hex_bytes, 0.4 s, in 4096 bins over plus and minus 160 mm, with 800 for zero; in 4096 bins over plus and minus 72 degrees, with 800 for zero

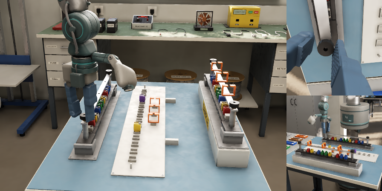R -151 395 819, 2 100 -1, 90 -2 -44, 33. Base. Camera 504, 0 38 93, 100 -1 0

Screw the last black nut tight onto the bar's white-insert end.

8907C28077E4834284A28800800800
